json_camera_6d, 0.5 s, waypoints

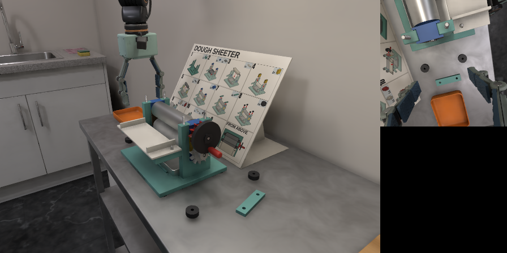R -144 -92 802, 2 91 41, -83 24 -50, 97. Base. Camera 1171, -2 -92 -40
{"arm": {"position": [-0.144, -0.092, 0.802], "rotation": [0.551, 0.336, -0.764, -0.834, 0.242, -0.496], "gripper": 0.097}, "base": [0.000, 0.000, 0.000]}

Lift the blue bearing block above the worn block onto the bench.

{"arm": {"position": [-0.093, -0.122, 0.705], "rotation": [0.551, 0.321, -0.770, -0.834, 0.231, -0.501], "gripper": 0.097}, "base": [0.000, 0.000, 0.000]}
